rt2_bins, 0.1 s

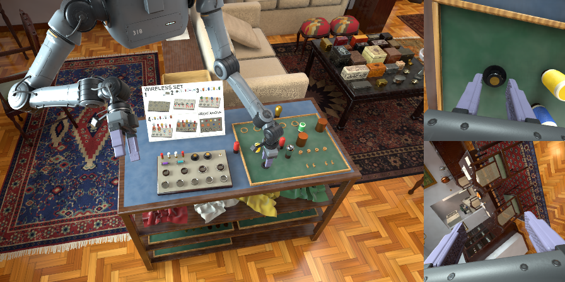R 525 -291 1356, 85 -22 -47, -37 38 -85, 94. L 482 337 871, 0 0 -100, -94 35 0, 40. Base. Camera 1114 -352 2030, -57 34 -75, 50 86 0

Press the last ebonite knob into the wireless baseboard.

0 128 128 128 128 128 128 0 128 128 122 128 128 128 148 128 128 128
